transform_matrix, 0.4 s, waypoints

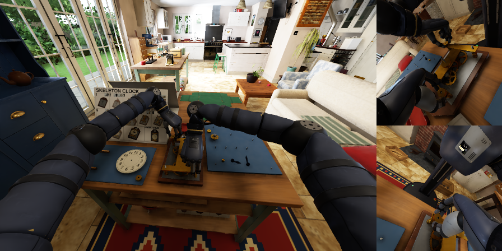R 438 -7 84, 0 0 -100, -100 9 0, 18, tips 16 30 124, 24 63 125, 7 63 126, -10 43 56, -22 42 51. L 615 114 86, 0 0 -100, 44 90 0, 21, tips 15 -29 124, 24 -65 126, 6 -65 125, -10 -41 66, -21 -39 59. Base. Camera 137 5 513, 80 5 -60, 6 -100 0
right matrix: -0.092 -0.996 -0.003 0.438 -0.996 0.092 -0.004 -0.007 0.005 0.002 -1.000 0.084; gripper: 0.018; thumb: 0.016 0.030 0.124; index: 0.024 0.063 0.125; middle: 0.007 0.063 0.126; ring: -0.010 0.043 0.056; little: -0.022 0.042 0.051
left matrix: -0.897 0.443 0.003 0.615 0.443 0.897 0.001 0.114 -0.002 0.002 -1.000 0.086; gripper: 0.021; thumb: 0.015 -0.029 0.124; index: 0.024 -0.065 0.126; middle: 0.006 -0.065 0.125; ring: -0.010 -0.041 0.066; little: -0.021 -0.039 0.059
base: 0.000 0.000 0.000

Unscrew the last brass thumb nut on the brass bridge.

right matrix: -0.262 -0.965 -0.002 0.439 -0.965 0.262 -0.003 -0.006 0.004 0.001 -1.000 0.085; gripper: 0.028; thumb: 0.016 0.025 0.124; index: 0.024 0.069 0.125; middle: 0.007 0.068 0.126; ring: -0.011 0.042 0.056; little: -0.021 0.041 0.052
left matrix: -0.960 0.279 0.001 0.615 0.279 0.960 0.005 0.116 0.001 0.005 -1.000 0.085; gripper: 0.003; thumb: 0.016 -0.038 0.122; index: 0.023 -0.058 0.124; middle: 0.006 -0.060 0.123; ring: -0.010 -0.041 0.064; little: -0.021 -0.040 0.057
